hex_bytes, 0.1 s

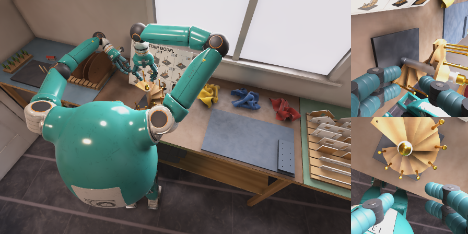R -141 650 692, -1 100 1, 99 1 14, 35, tips 0 -27 145, 12 26 146, -12 25 146. L -287 786 901, 64 64 -42, 54 -77 -35, 20, tips 0 20 146, 12 -18 146, -12 -18 146. Base. Camera 992, 0 82 58, 100 0 0

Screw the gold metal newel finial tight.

done
